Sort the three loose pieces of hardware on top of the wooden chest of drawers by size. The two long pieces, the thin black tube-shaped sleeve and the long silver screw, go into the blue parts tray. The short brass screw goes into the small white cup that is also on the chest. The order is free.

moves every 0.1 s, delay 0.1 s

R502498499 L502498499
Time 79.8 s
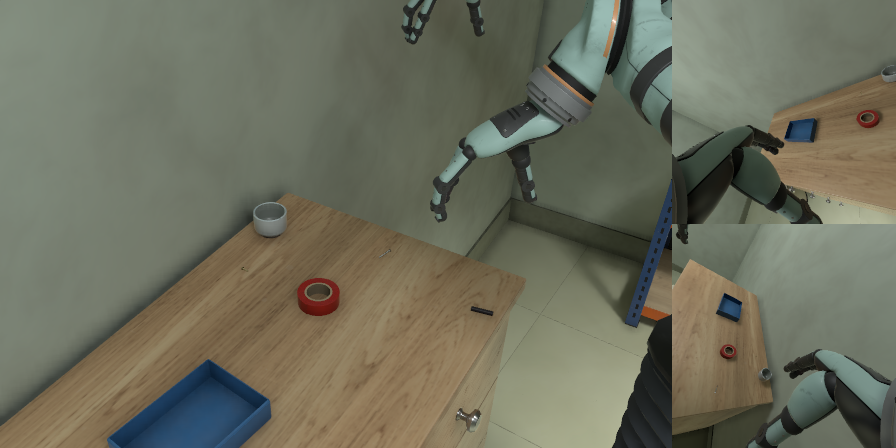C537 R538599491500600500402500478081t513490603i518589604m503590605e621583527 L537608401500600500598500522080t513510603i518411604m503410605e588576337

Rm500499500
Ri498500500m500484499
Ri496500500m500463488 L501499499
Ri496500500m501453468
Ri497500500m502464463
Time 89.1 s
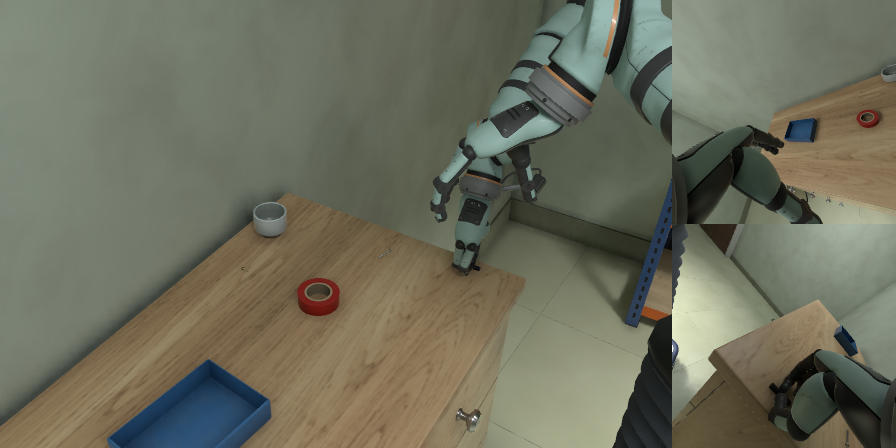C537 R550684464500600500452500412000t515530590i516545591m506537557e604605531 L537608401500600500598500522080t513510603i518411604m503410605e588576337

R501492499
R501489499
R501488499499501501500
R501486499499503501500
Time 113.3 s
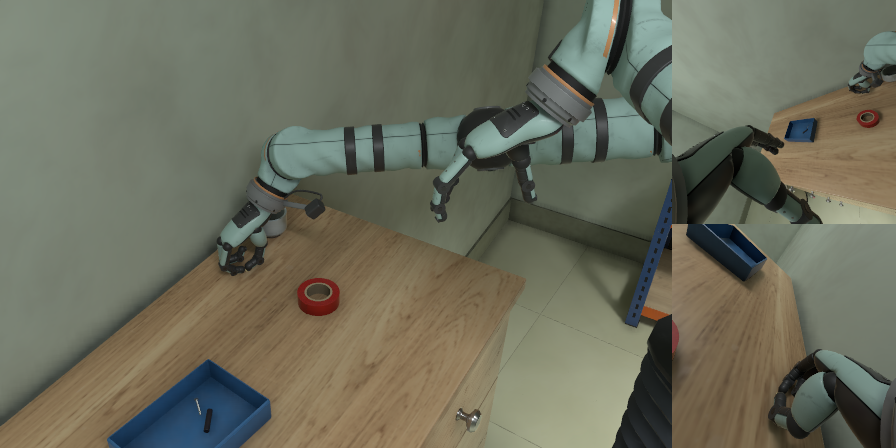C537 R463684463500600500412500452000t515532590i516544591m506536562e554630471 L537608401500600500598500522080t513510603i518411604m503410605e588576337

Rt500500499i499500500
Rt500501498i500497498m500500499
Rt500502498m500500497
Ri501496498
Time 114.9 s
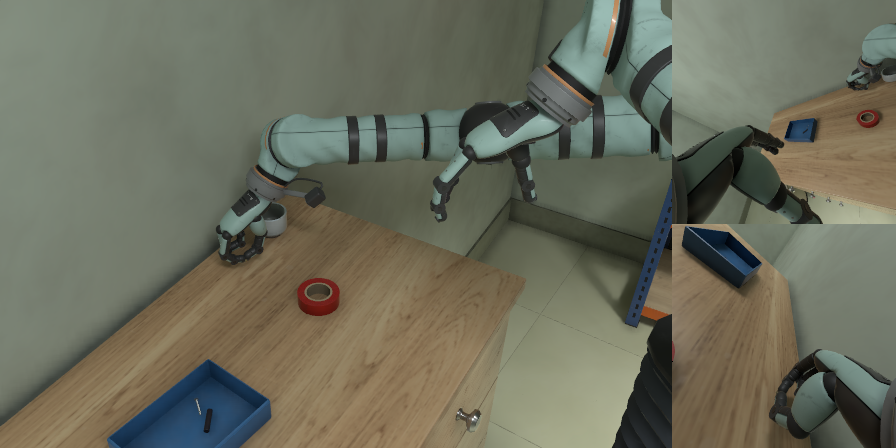C537 R463679463501600500412500453000t515533590i516543591m506537555e556630477 L537608401500600500598500522080t513510603i518411604m503410605e589576337

R505474507500507500500
R509474517500508500500
R512477528500507500500
R514486534500507500500
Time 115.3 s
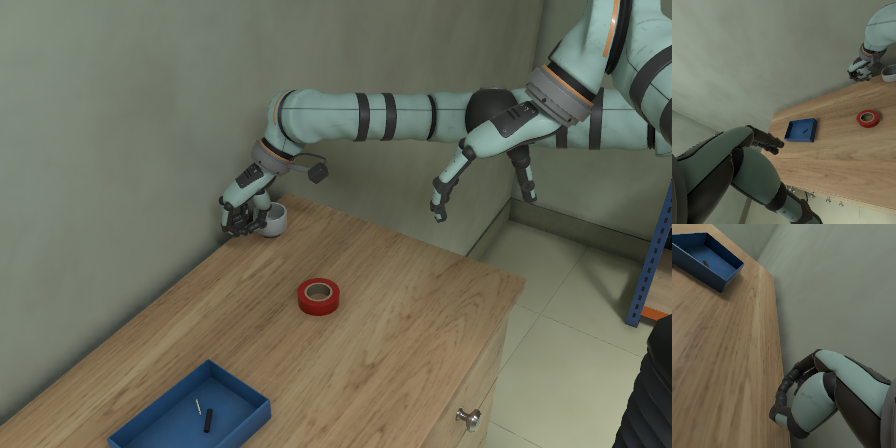C537 R465668469500600500407500463000t515533590i516543591m506537555e558629486 L537608401500600500598500522080t513510603i518411604m503410605e589576337

R514494536500507500500
R512498532500507500500
R510500526500507500500
R508501518500505500500
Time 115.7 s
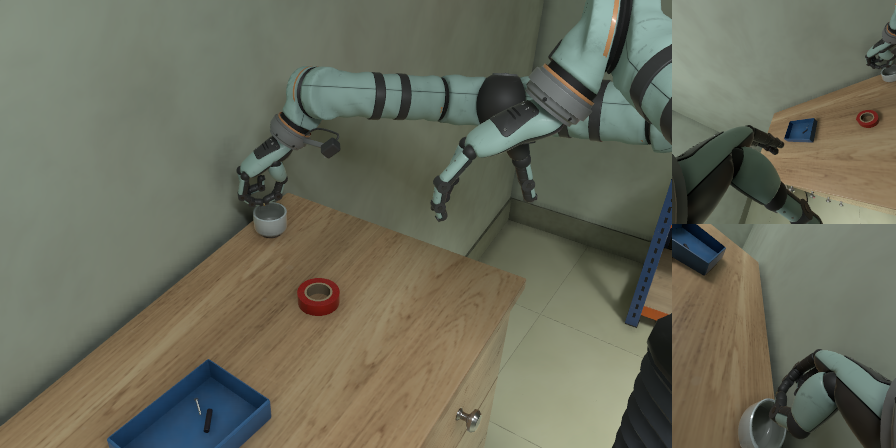C537 R470666484500600500404500474000t515533590i516543591m506537555e564629499 L537608401500600500598500522080t513510603i518411604m503410605e589576337

R506501512500503500500
R504499506500502500500
hold
hold
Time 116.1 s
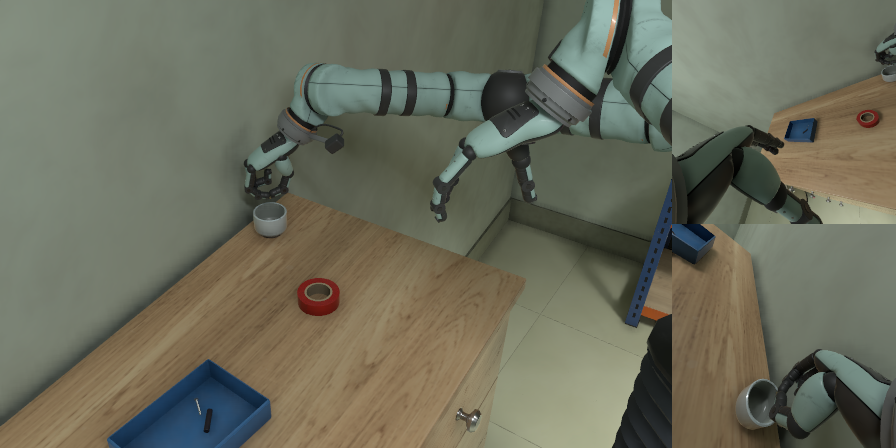C537 R472667489500600500402500478000t515533590i516543591m506537555e567630503 L537608401500600500598500522080t513510603i518411604m503410605e588576337

hold
R501504498
R501509498
R501511498
R501510498
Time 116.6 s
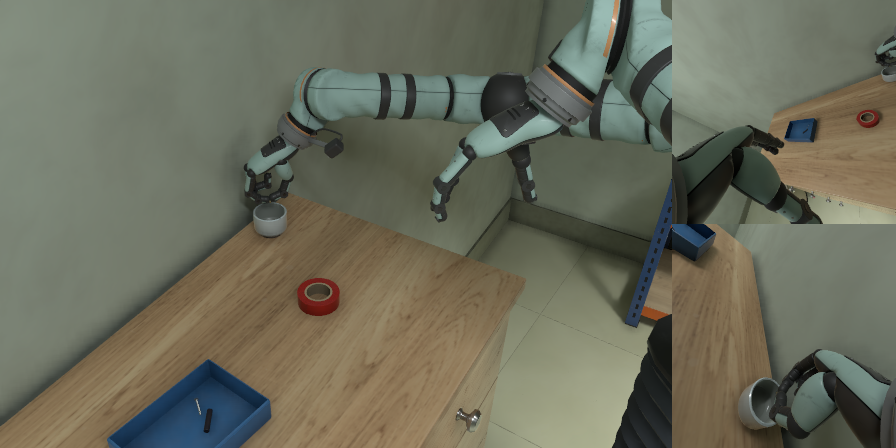C537 R472669489500600500402500478000t515533590i516543591m506537555e567631502 L537608401500600500598500522080t513510603i518411604m503410605e588576337

R502507499
R502504500i500498498
R502501499t500501500i500499500
Rt500499500i500501500
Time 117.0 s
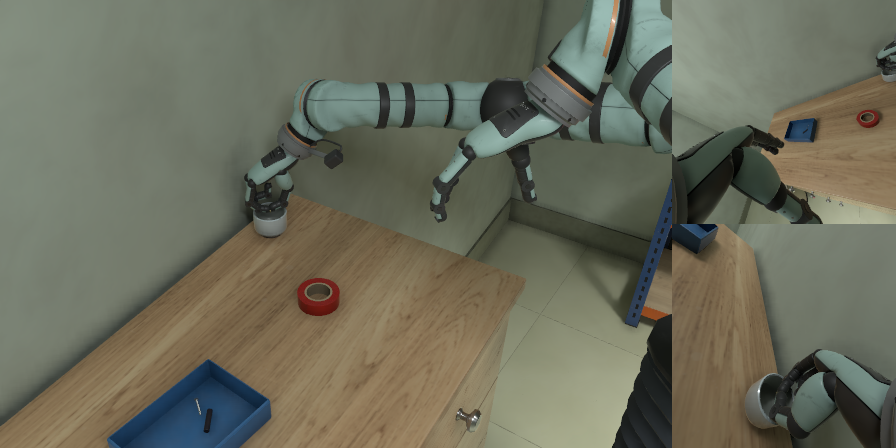C537 R471674488500600500402500478000t515533590i516543591m506537555e567633502 L537608401500600500598500522080t513510603i518411604m503410605e589576337

Rt500498500i500501500
Rt500497500i500502500
Rt500495500i499507500m500500502
Rt500495500i499508500m500499504
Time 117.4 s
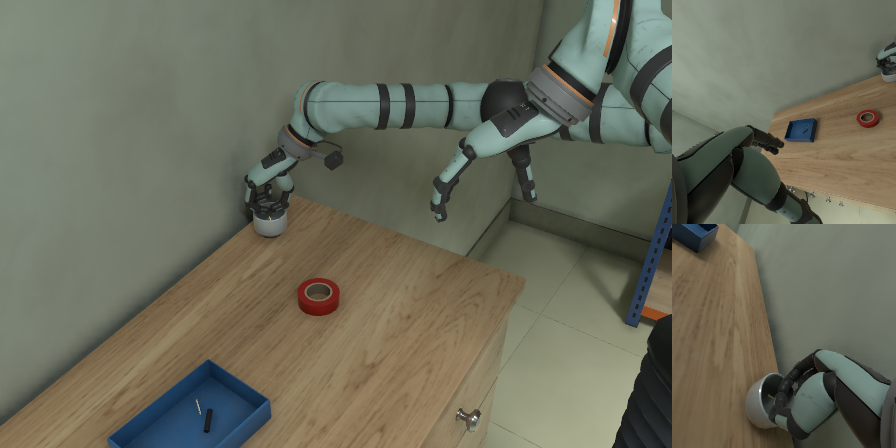C537 R471674488500600500402500478000t515531590i516544591m506537555e567633502 L537608401500600500598500522080t513510603i518411604m503410605e589576337

Rt500497500m500499506
hold
Rm500500503
Rm500500502
